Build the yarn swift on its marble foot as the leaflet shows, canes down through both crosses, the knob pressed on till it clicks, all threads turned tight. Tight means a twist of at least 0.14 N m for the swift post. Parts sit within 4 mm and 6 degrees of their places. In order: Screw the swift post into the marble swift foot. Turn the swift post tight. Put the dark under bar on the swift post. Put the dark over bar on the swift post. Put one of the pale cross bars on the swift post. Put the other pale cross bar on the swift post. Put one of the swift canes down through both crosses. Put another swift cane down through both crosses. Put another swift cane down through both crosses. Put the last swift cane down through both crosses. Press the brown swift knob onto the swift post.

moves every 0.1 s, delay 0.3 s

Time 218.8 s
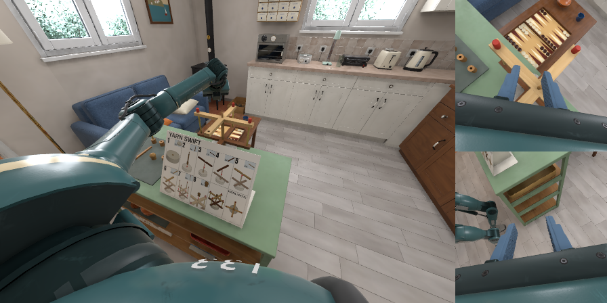C540 R649568272446567551569500572047e629551191 L484571433487572568598499519036e445547339 E534540

B496536500
B496534500
B497532499
B497530499
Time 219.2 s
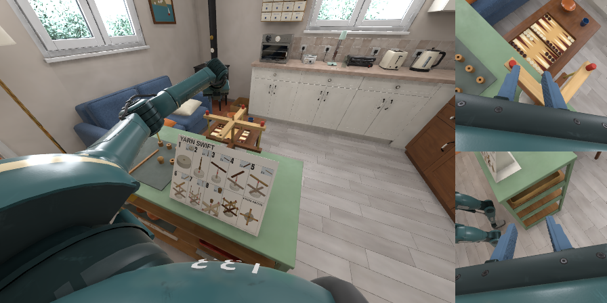C540 R649568272446567551569500572047e629551191 L484571433487572568598499520036e445547339 E534540

B497529500
B497527500
B498525500
B498522500
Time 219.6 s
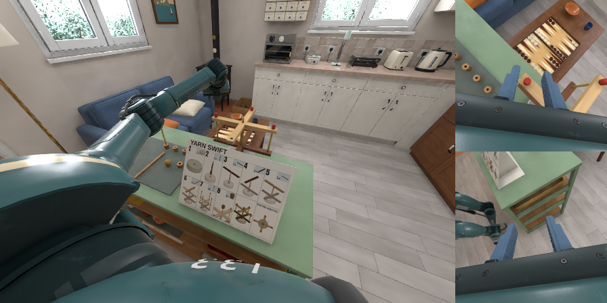C540 R649569272446567551569500572047e628551191 L484571433487572568598499519036e445547339 E534540

B498519500
B498517500
B499515500
B499512500
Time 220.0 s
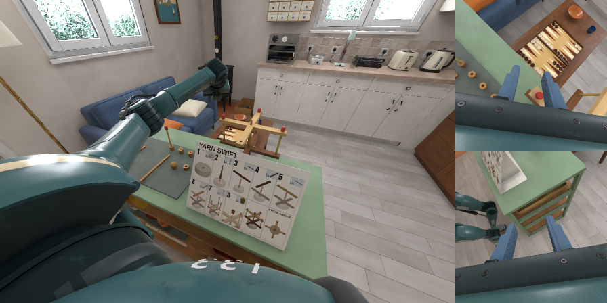C540 R649568272446567551569500572047e628551191 L484571433487572568598499519036e444547340 E534540

B499509500
B499507500
hold
hold
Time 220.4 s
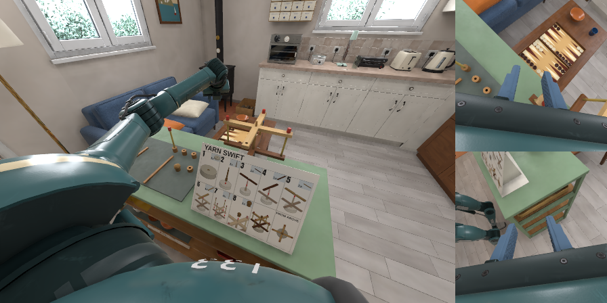C540 R649568272446567551569500572047e628551191 L484571433487572568598499519036e444547340 E534540

hold
hold
hold
L493504502500502500500
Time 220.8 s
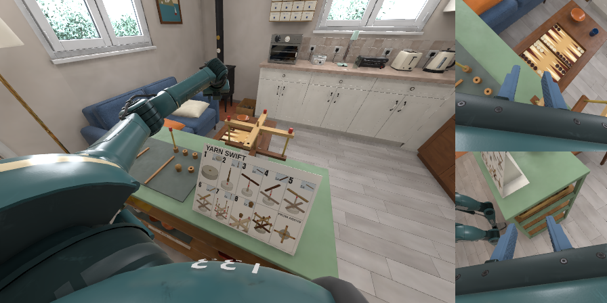C540 R649569272446567551569500572047e627551192 L484571433487572568598499519036e443547340 E534540

L486508503499504500500
L474514504498507500500
L465519505498510500500
L457521504498511500500
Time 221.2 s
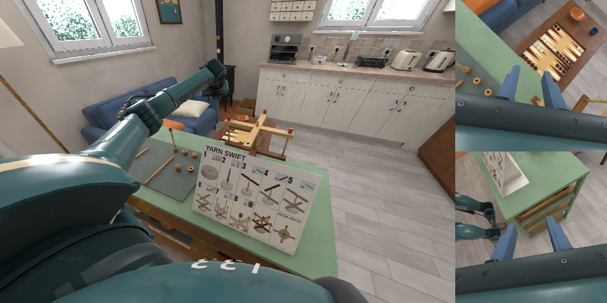C540 R649569272446567551569500572047e627551192 L483571434488572568598499518036e442547340 E534540

L455521501499511499500
L455520499499510499500
L456520497498509500500
L456521496498508500500
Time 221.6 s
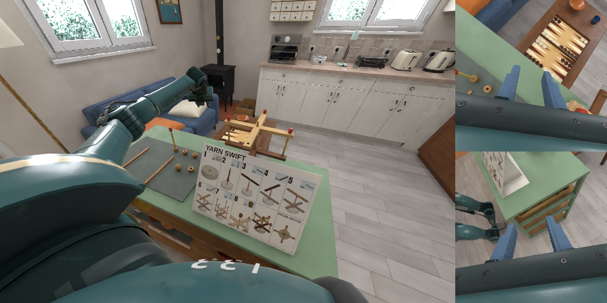C540 R649569272446567551569500572047e627551192 L467580435497575567600500504036e431550337 E534540

L455522496499507500500
L454522495500505500500
L456522494500503500500
L457523493499502500500
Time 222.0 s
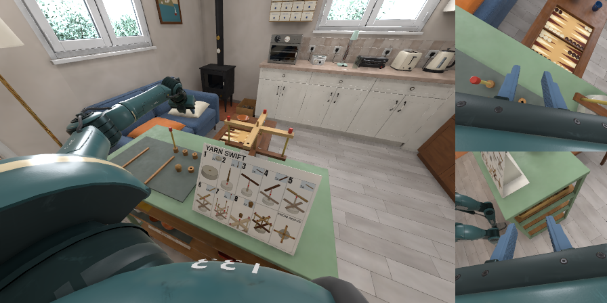C540 R649569272446567551569500572047e627551192 L448589434506576565600500491036e417551330 E534540

L459522493
L469516495500501500500
L480510497
L491505498
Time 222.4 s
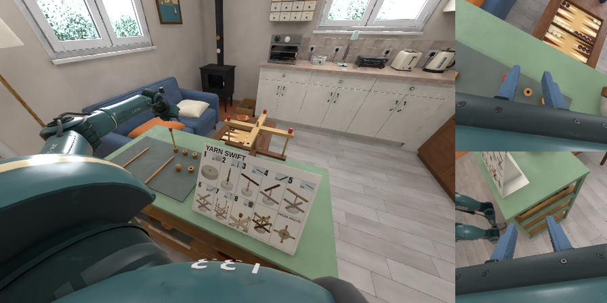C540 R649569272446567551569500572047e627551192 L429599431509577564599500486036e408551324 E534540

L497502499
hold
hold
L499507502500500501500
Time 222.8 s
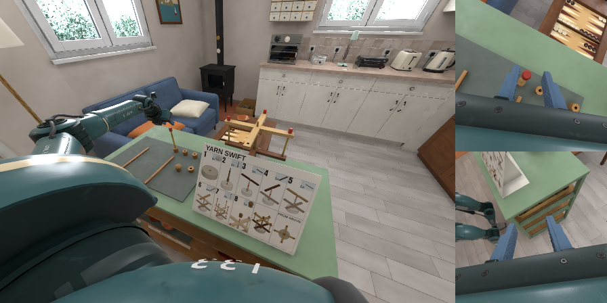C540 R649569272446567551569500572047e627551192 L421602430509577564599500485036e404551321 E534540

L498514504501500502500
L498518504
L498518502
L500516501
L500512500
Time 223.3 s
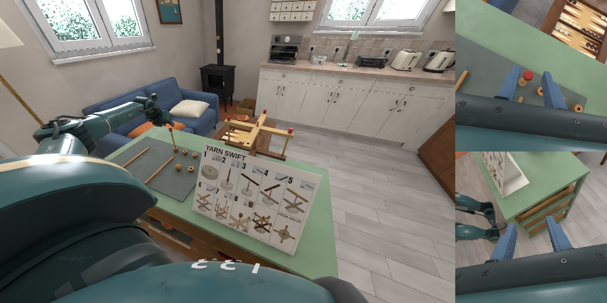C540 R649569272446567551569500572047e627551192 L421605431508576564599502485036e405552322 E534540

L500506500
hold
hold
hold
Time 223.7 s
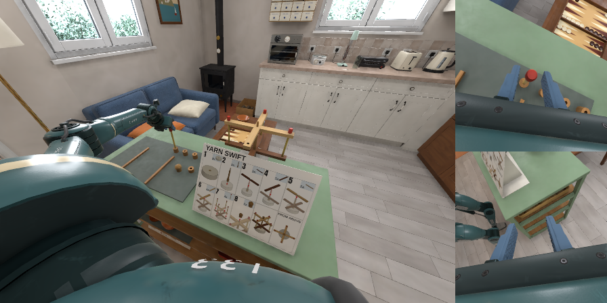C540 R649569272446567551569500572047e627551192 L420612431508576564599502485036e407555323 E534540

L500500500500500501464
hold
hold
hold
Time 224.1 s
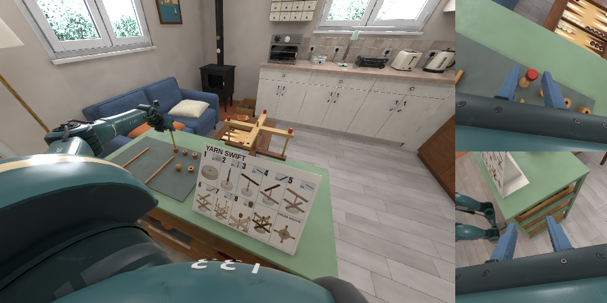C540 R649569272446567551569500572047e627551192 L420612431508576564599502485035e407555323 E534540

hold
hold
L500497500
L500491500
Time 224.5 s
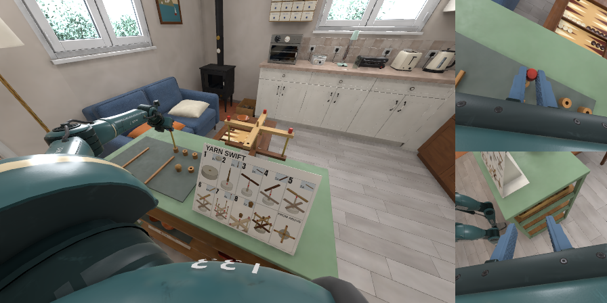C540 R649569272446567551569500572047e627551192 L420612431507576564599503485017e407555323 E534540

L500482500
L501472499
L508467498500503499500
L519469497500509499500
L528472496500515500500
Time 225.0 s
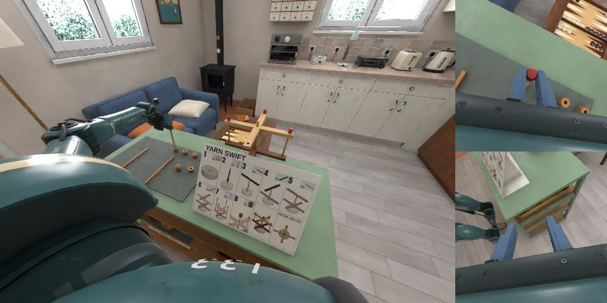C540 R649569272446567551569500572047e627551192 L421609431507576564599503485016e407554322 E534540

L535474495500518500500
L538475494500519499500
L539476493499519499500
L538476491499520500500
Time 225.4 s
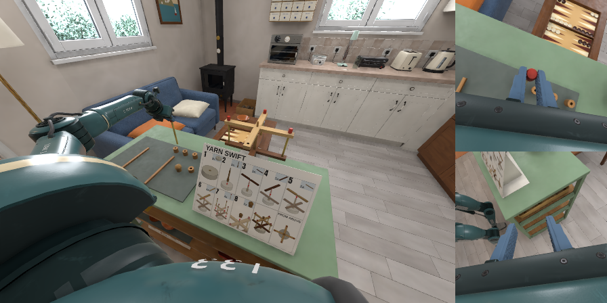C540 R649569272446567551569500572047e627551192 L427596430515576563597503474016e405550322 E534540

L538476489500520500500
L539477487500519499500
L540478484500520499500
L540479482500520500500
